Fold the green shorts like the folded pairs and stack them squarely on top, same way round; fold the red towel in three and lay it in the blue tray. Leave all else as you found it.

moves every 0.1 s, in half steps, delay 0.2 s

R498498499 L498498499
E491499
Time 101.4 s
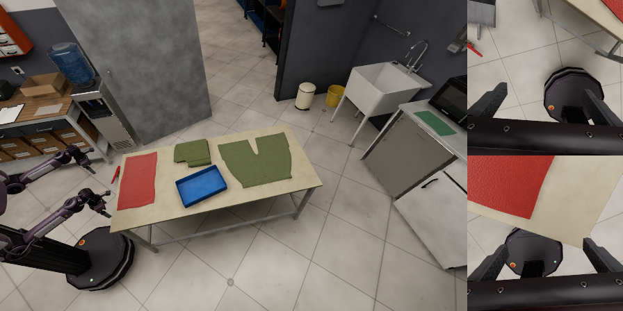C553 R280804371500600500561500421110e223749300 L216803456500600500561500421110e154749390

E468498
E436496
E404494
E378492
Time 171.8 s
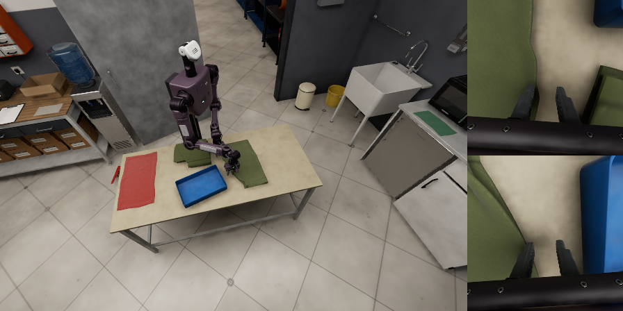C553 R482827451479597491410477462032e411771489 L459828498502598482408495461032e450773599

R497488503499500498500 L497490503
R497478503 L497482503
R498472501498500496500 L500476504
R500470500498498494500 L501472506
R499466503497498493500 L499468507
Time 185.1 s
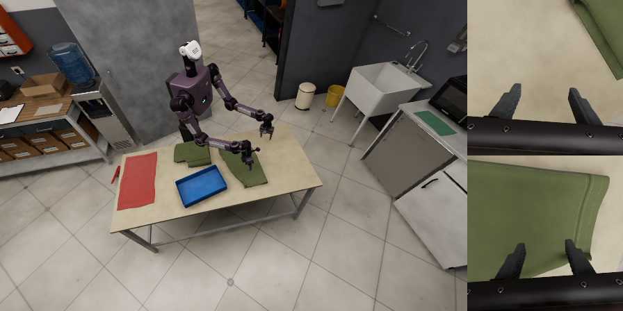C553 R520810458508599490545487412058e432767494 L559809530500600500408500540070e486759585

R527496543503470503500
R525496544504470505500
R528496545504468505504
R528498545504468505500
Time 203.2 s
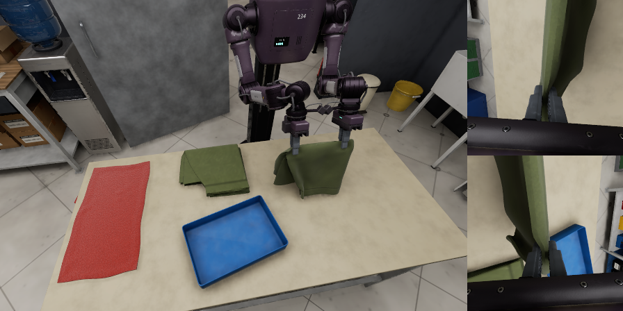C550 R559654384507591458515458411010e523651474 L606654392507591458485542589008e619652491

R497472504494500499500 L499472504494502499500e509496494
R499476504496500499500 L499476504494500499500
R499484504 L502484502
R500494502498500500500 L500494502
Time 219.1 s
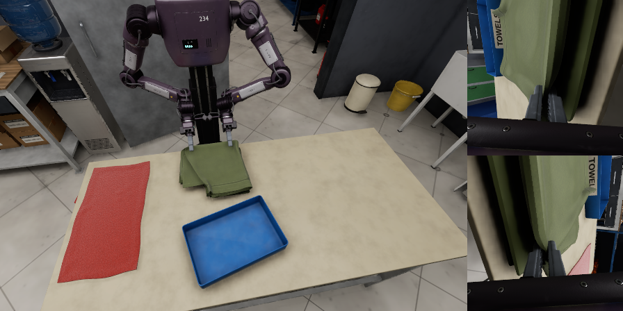C550 R452705430513558420509419443008e373652511 L499705438513558420490581557008e560643496

hold
hold
R499498504 L499500506
R499500508 L499500508e502502511
R496500509 L496500509e501506516
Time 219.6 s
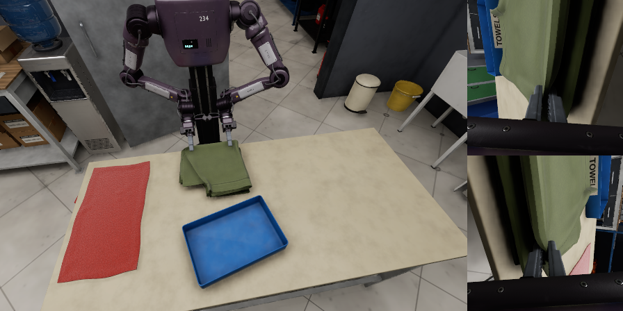C550 R452706431513557419509418444008e373652512 L499706439514557419491582556008e559645499

R496500511 L496498511e501506516
R498500512 L496498511e501506514
R498498510 L498500510e502504513
L499500506
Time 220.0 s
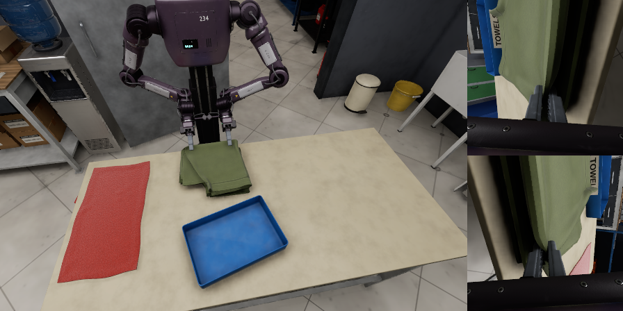C550 R451706433513557419509418444008e373651512 L498706440514557419491582557008e559647503

hold
hold
hold
hold
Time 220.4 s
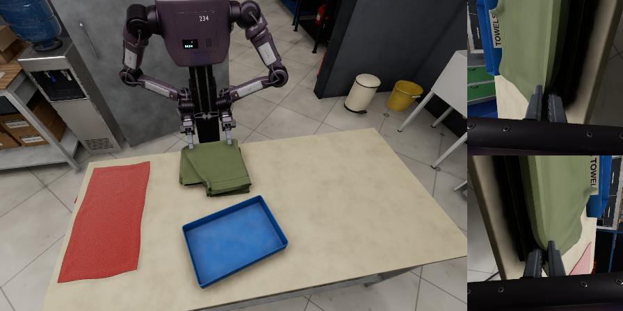C550 R451706433513557419509418444008e372651513 L498706441514557419491582557008e559647504

R500496500500500500504 L500494500500500502505
R501492496500500500510 L501490496500500502510e506498511
R501490494 L501490496e505502515
R501490496500500500519 L500492498500500500519e504502513
R498492498 L501492496e502502513
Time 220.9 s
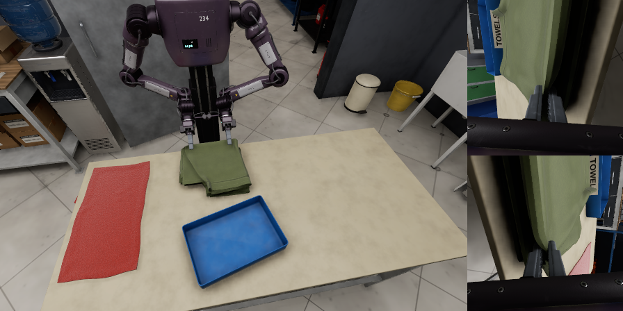C550 R451705433513557419509418444012e373652512 L498705440513557419490582557016e559647505

R498492498500500500509 L501492496500500500509e502502513
R500492498 L500494498e500502512
R500494498500500500508 L500494498498500500508e500502512
R500496498 L500494500e500502512
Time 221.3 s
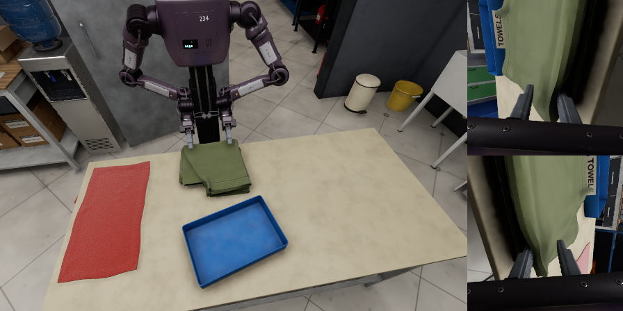C550 R451704432513557419509418443036e372652512 L499704439513558419490582557036e560647508

R500496498 L500496500e500502512
R500496500 L500496500e500502512
Le499504514
R500498502 L500496502
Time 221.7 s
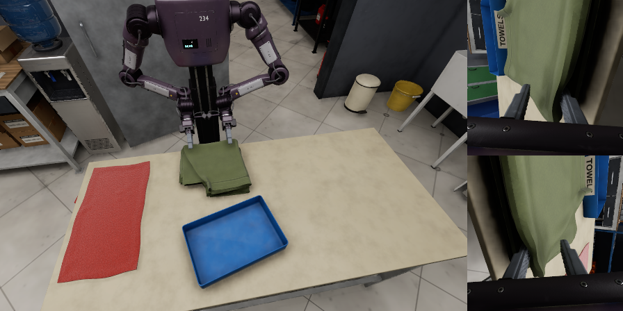C550 R451703431513557419509418443044e372651512 L499703439513557419490582556044e560648511

R499498504 Le499502514
R499498506 L499498506
R498498510 L498498510e496504520
R498498512 L498498512502500500500e496504522
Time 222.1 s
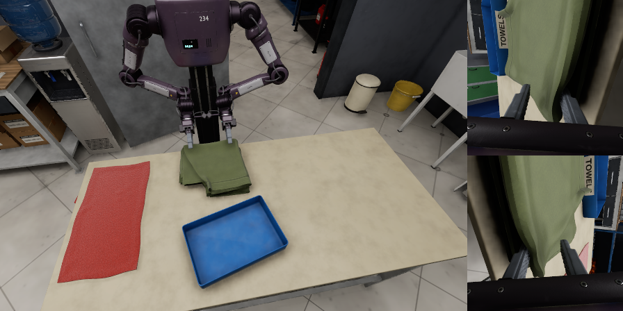C550 R451703431513557419509418443044e372651512 L499703439513557419490582556044e559649514

R497498516 L498498514e496504520
R497498518502500500500 L497498518e496504522
R496496520 L496498522e496504524
R496496522 L496496522502500500500e496504524
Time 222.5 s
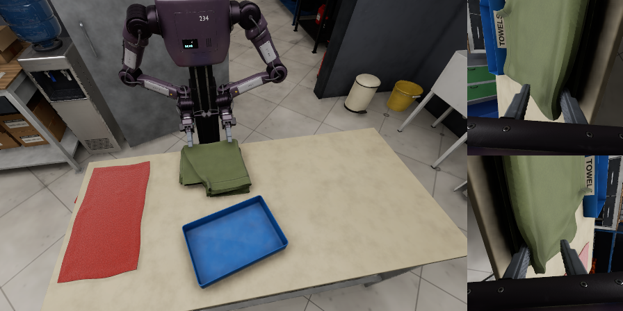C550 R451703433513558419509418443044e372651513 L498702441513558420490582557044e559649517

R495498526 L495498526e495504526
R495500528502500500500 L495498528e492502531
R495498530 L495498530500500500500e491502537
R496498532502500500500 L494498533502500500500e490502543
